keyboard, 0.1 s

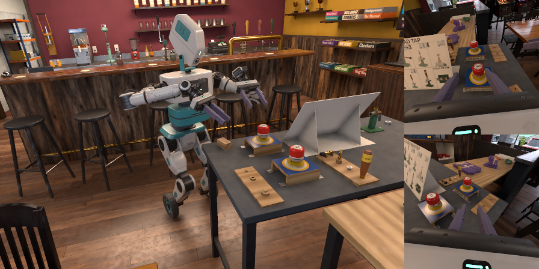R 81 410 1070, 69 50 -53, -61 0 -79, 34. L 274 406 1265, 29 50 -81, -94 0 -33, 80. Base. Camera 618, -2 41 91, 100 6 0

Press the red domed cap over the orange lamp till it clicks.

esc
